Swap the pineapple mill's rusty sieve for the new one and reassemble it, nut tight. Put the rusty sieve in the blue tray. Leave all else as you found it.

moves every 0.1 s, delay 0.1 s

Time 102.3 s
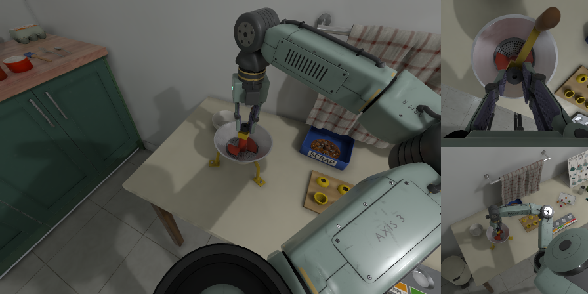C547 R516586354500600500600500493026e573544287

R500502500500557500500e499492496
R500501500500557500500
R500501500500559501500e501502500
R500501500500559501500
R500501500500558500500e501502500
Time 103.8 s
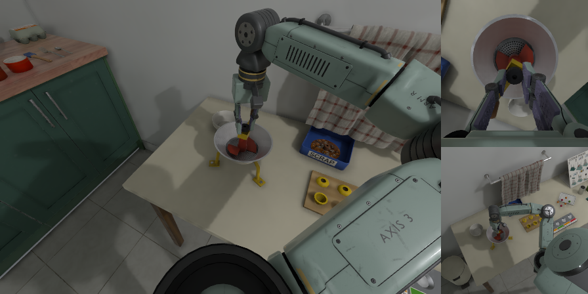C547 R516586354500600500400500502026e572538284

R499501500500558500500
R500501500500558500500e501503501
R500501500500557500500
R500501500500558500500e500503502
R499501500500557500500
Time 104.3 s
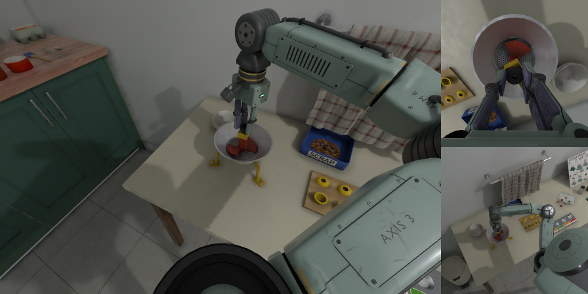C547 R516586354500600500450500587026e572538284

R500501500500557500500e501504502
R500501500500558500500
R500501500499554500500
R500501500500534500500
R500501500500513500500
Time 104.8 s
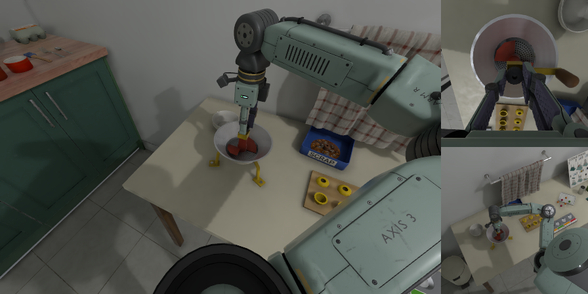C547 R516586354500600500544500590026e571536283

hold
hold
R500501500500500500510
R500501500500500500508
hold
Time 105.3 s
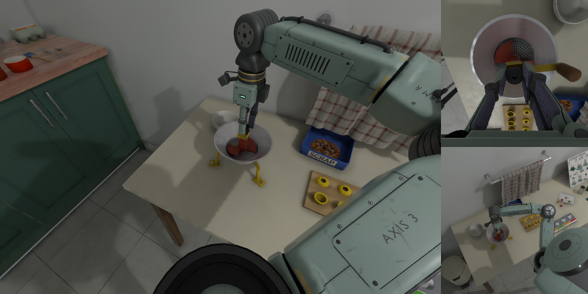C547 R516587354500600500549499587030e571535283

hold
R500499500500495500500
R500499501500477500500
R500500501500457500500
R500500500499445500500e505521509
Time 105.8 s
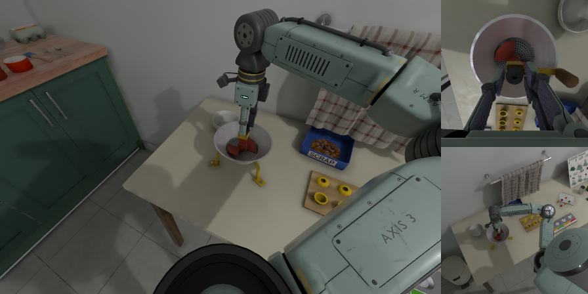C547 R516586354500600501529499596034e572536283

R500500500499444500500
R499500500500442500500e503519508
R500501500500443500500e502514506
R500500500500443500500e500503502
R500500500500444500500e500503502
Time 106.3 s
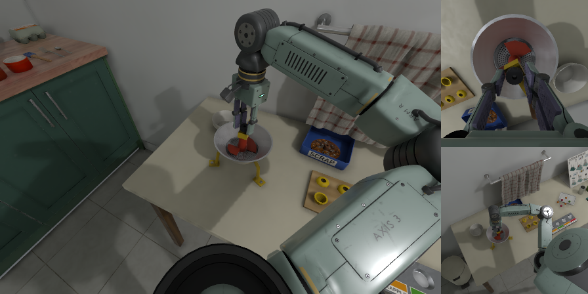C547 R516587354500600500434500575034e574546287

R500500500500443500500e500498499
R500500500500443500500e500501501
R500500500501444500500e499498500
R500500500500442500500e500501500
R500500500500442499500e500502501
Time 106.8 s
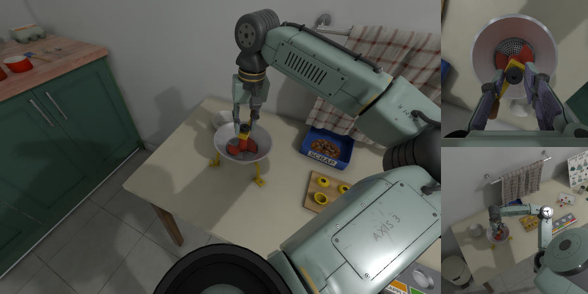C547 R516587354499600500402500483034e574547288

R500500500500444500500e500500500
R500500500500444500500e501500499
R500500500500442500500e500496498
R499500500500442500500e500502501
R500500500500443500500e500498499
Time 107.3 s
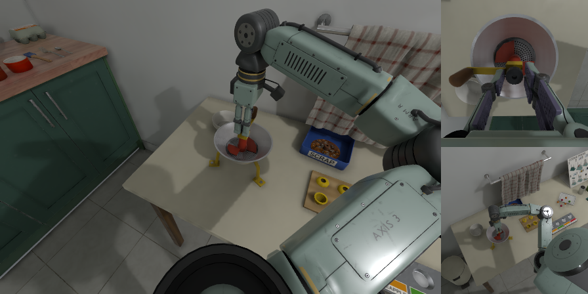C547 R516587354500600500464500407034e573547288

R500500500500443500500e501502500
R501500500501443500500e500499499
R500501500500443500500e500501500
R500500500500443500500e500502501
R499500500500442500500e500499500
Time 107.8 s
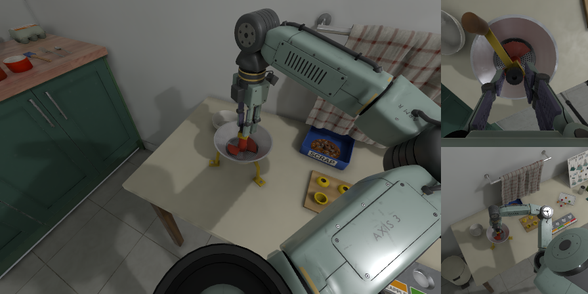C547 R516586354500600500560500420034e574547288

R500500500500442500500e500499500
R501500500500443500500e500496498
R500500500500442500500e501504501
R500500500501443500500e501512505
R500500500500447500485
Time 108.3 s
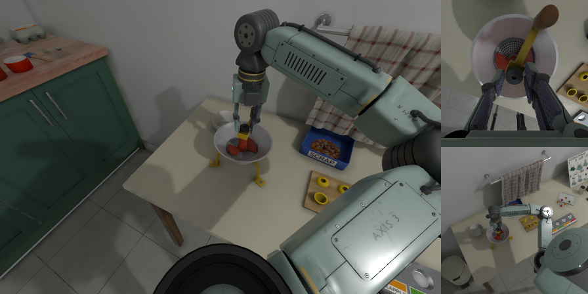C547 R516587354500600500600500510034e574547288

R500500500500465500500
R500499500500487500500
hold
R500499500500504500500e499495499
R500499500500523500500e500490495
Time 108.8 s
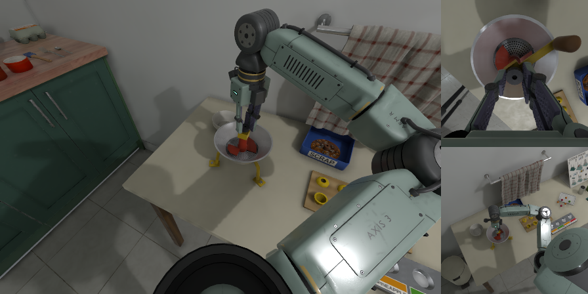C547 R516587354500600500587500549027e574552290

R500499500500544500500e499484493
R500499500500556500504e498480492
R500499500500557500500
R500499500500559500500e496478491
R500499500500558500500
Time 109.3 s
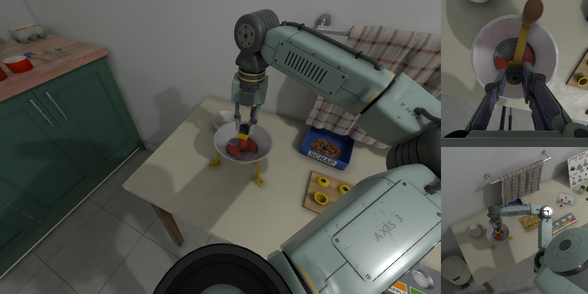C547 R516587354500600500595500469026e573545287

R500499500500557500500
R500499500500558500500e498492497
R500499500500557500500
R499499500500558500500e500499500
R499499500500558500500e502505502
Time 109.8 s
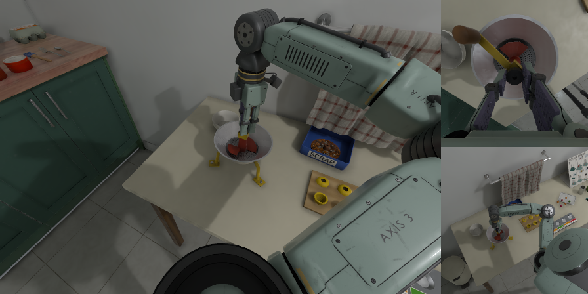C547 R516586354500600500522500402026e572538284

R499499500500558501500
R499499500500559501500e500501500
R499499500500558500500e500500500
R499498500500559500500e501503501
R499498500501559500500
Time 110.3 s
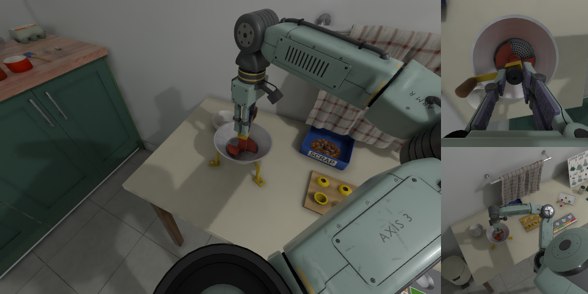C547 R516587354500600500427500432026e572538284

R499498500500557500500e500500500
R499498500500557500500e500501501
R499498501501557500500e501502500
R500498501501557500500e500498499
R500498501500559500500e500499500
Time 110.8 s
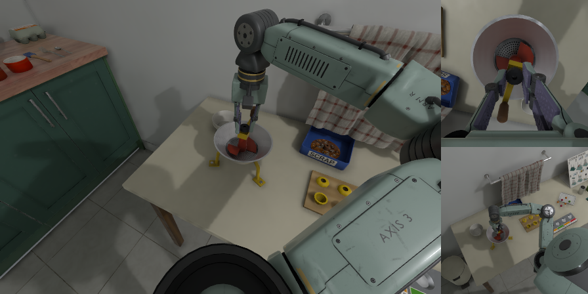C547 R516587354500600500404500528026e572538284

R500498501500557500500e499497499
R500498501501557500500e500500499
R500498501500557500500e500499499
R500498501500559500500e501504502
R500498500500558500500
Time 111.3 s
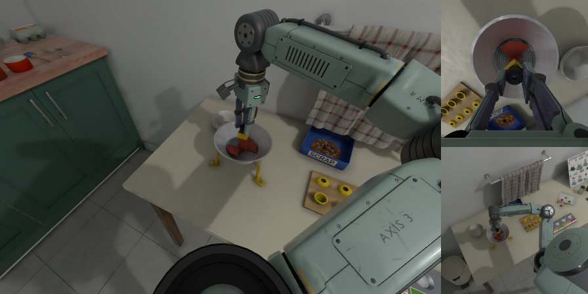C547 R516587354500600500475500597026e572538284

R500498500500558500500
R500498500500554500500
R500498500500534500500
R500498500500513500500
hold
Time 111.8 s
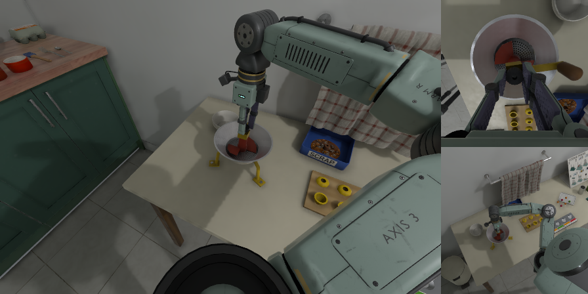C547 R516587354500600500554500584026e571534282

hold
R500498500500500500500
hold
R500498500500500500510
R500498500500500500508
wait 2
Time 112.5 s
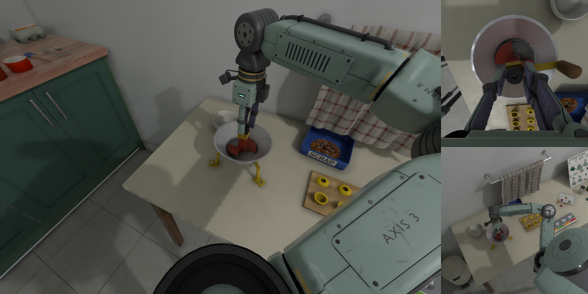C547 R516586354500600500555500584035e570533282

R500501500500488500500
R500500500500466500500e504513505
R500500500500448500500
R500500500500443500500e505521509
R500501500500443500500
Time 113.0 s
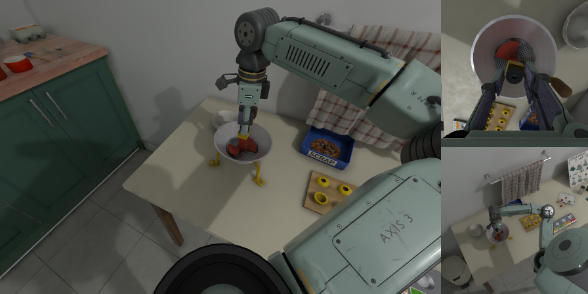C547 R516586354499600500505500600034e572538284

R500500500500443499500e503519509
R500500500500442499500e502517508
R500500500500442500500e500503502
R500500500500443500500e501503501
R501499500500442500500e500498499
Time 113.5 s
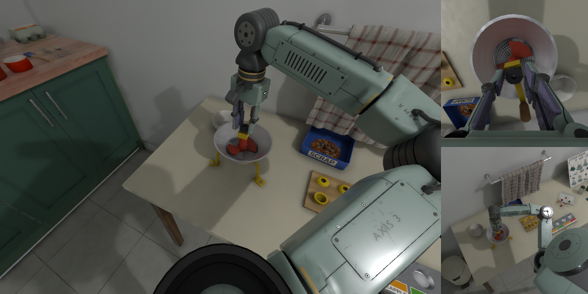C547 R516586354500600500417500556034e573546288

R500500500500443500500e500501501
R500500500500443500500e500500500
R499500500500442500500e500500500
R500500500500442499500e499498500
R500500500500443500500e500498499
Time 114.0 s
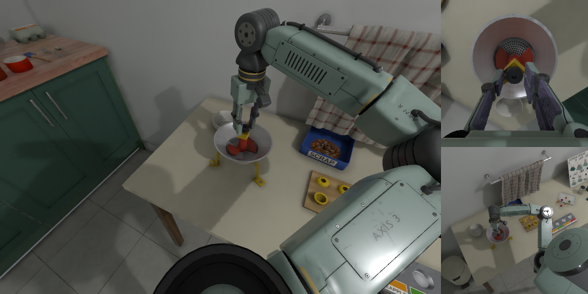C547 R516586354500600500409500458034e574547288

R500500500500443500500e501503501
R500500500500443500500e500499499
R500500500500442500500e500503501
R500500500500443500500e500499499
R500500500500441500500e501501500
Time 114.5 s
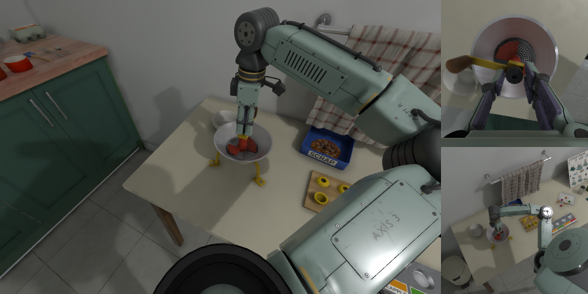C547 R516586354500600500489500401034e573546288

R500500500501442500500e500496498
R500500500500442500500e500500500
R500500500500443500500e500501500
R500500500500442500500e500500500
R500500500500443500500e501503501
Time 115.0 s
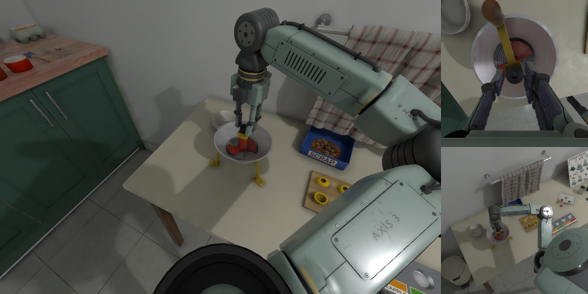C547 R516586354500600500580500440034e573547288

R500500500500442500500e500498499
R500500500500442500500e500503501
R501500500500441500500e501511504
R500501500500455500485
R500502500500477500500
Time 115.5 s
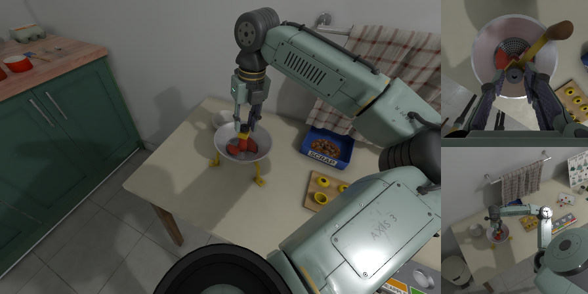C547 R516586354500600500593500537034e574548289

hold
R500501500
R500501500500512500500
R500501500500534500500e499488495
R500501500500551500500e498480492
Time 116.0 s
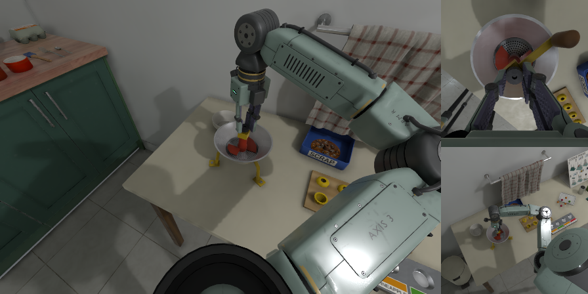C547 R516587354500600500593500537026e574551290

R500501500500558500504
R500500500500557500500e497480492
R500500500500558500500e496478491
R500500500500559500500
R500500500500558500500e498493497
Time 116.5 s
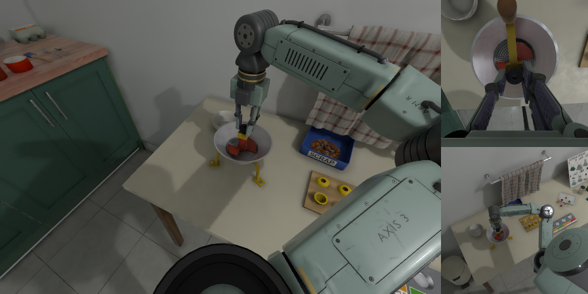C547 R516587354500600500580500440026e573541285

R500500500500558500500
R500500500500559500500e500501500
R500500500500557500500
R500500500500558500500e501502501
R500500500500558500500e502504501
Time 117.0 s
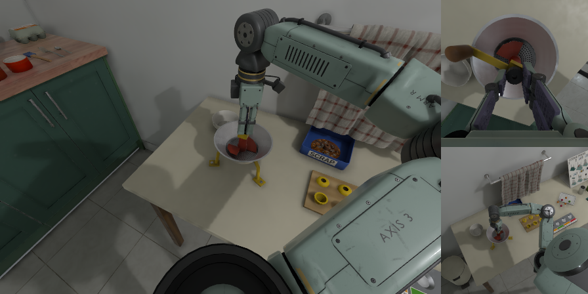C547 R516587354500600500489500401026e572538284

R500500500500557500500e501503501
R500500500500559500500e500500499
R500500500500557500500e500500500
R500500500500557500500e500500500
R500500500500558500500e500500500
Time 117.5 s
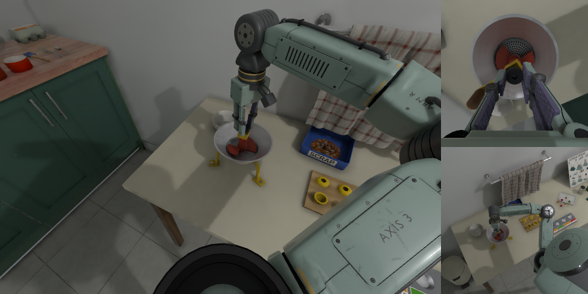C547 R516587354500600500409500458026e572539284

R500500500500558500500e500500500
R500500500500558500500e500500500
R500500500500558500500e500499500
R500500500500557500500e500500500
R499500500500558500500e500499500
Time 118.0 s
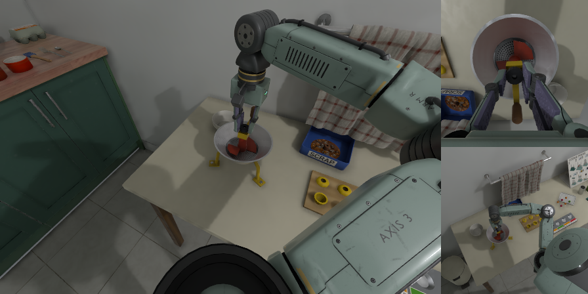C547 R516587354500600500418500557026e572539284

R500500500500558500500e500500500
R500500500500558500500e500499499
R500500500500558500500e500500500
R500500500500558500500
R500500500500558500500
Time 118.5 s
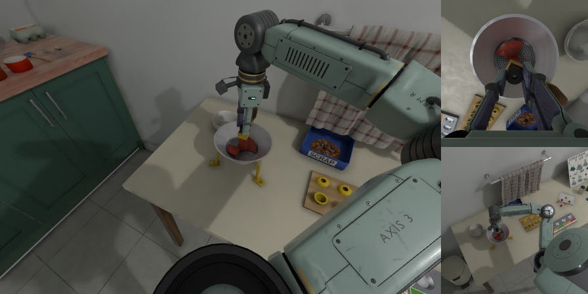C547 R516587354500600500508500600026e572538284

R500500500500545500500e497490496
R500499500500524500500
hold
hold
hold
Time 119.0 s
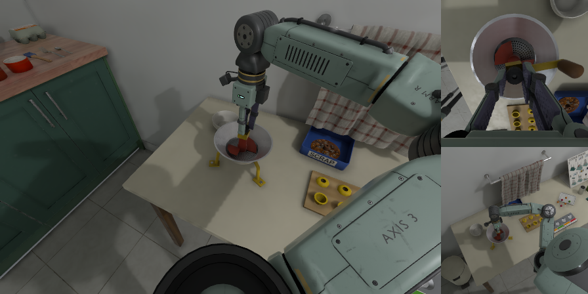C547 R516587354500600500556500583026e571535283

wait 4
R500498500500500500510
R500498500500500500508
hold
hold
R500501500500487500500
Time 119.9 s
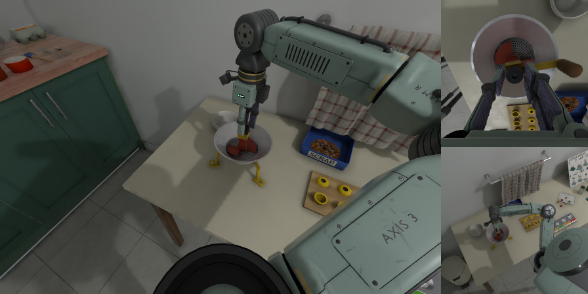C547 R516587354500600500556500583035e571535283

R500501500500465500500
R500500501500449500500
R500500500500443500500e504521509
R500500500500442500500
R500500500500442500500e503519508
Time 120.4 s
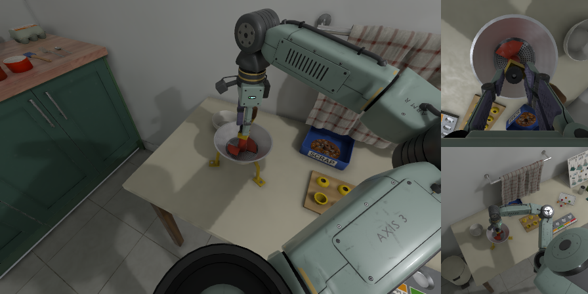C547 R516586354500600500486500599034e573542286

R500500500500443500500e501506503
R499501500500442499500e500501501
R500500500500442499500e499501502
R500500500500442500500e500500500
R500500500500441500500e500498499
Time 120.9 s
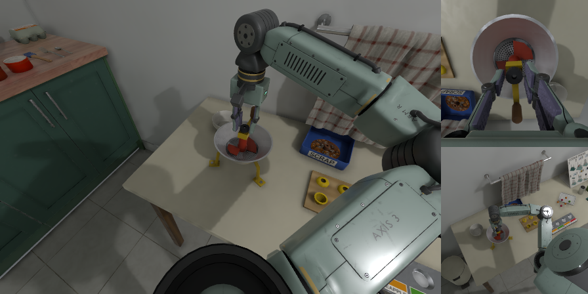C547 R516587354500600500408500539034e574547288

R500500500500442500500e500497498
R500500500500443500500e500503501
R500500500500442500500e500499499
R500500500500442500500e500503502
R500500500500442500500e500499500
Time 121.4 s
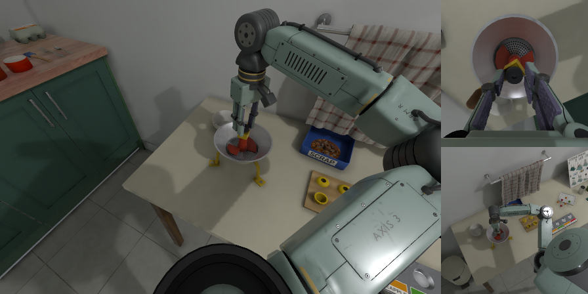C547 R516586354500600500420500440034e574547288

R500500500500442500500e500501501
R500500500501442500500e500497498
R500500500501441500500e500500500
R500500500500442500500e500500500
R500500500500442500500e499499501
